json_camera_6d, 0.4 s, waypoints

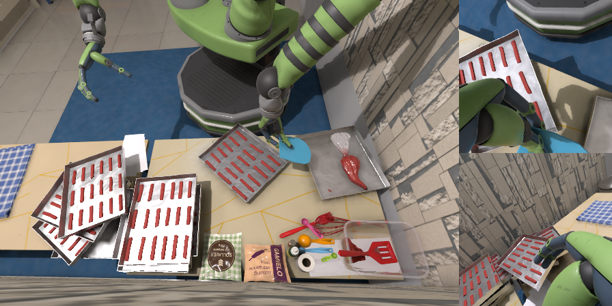R -405 -230 781, 61 77 19, -74 64 -22, 118, tips 15 -28 141, 23 110 144, 6 110 144. L 188 -29 755, 60 69 41, 57 -1 -82, 0, tips 15 -30 147, 24 -44 144, 6 -47 144. Camera 1117, -9 -49 -87
{"right": {"position": [-0.405, -0.230, 0.781], "rotation": [0.285, 0.004, -0.959, -0.737, 0.640, -0.217], "gripper": 0.118, "thumb": [0.015, -0.028, 0.141], "index": [0.023, 0.110, 0.144], "middle": [0.006, 0.110, 0.144]}, "left": {"position": [0.188, -0.029, 0.755], "rotation": [0.565, -0.723, 0.398, 0.569, -0.008, -0.822], "gripper": 0.000, "thumb": [0.015, -0.030, 0.147], "index": [0.024, -0.044, 0.144], "middle": [0.006, -0.047, 0.144]}}

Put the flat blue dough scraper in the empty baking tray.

{"right": {"position": [-0.405, -0.230, 0.781], "rotation": [0.285, 0.003, -0.958, -0.738, 0.639, -0.218], "gripper": 0.118, "thumb": [0.015, -0.028, 0.141], "index": [0.023, 0.110, 0.144], "middle": [0.006, 0.110, 0.144]}, "left": {"position": [0.312, -0.057, 0.776], "rotation": [0.388, -0.822, 0.417, 0.662, -0.066, -0.747], "gripper": 0.000, "thumb": [0.017, -0.046, 0.146], "index": [0.020, -0.034, 0.139], "middle": [0.006, -0.041, 0.141]}}
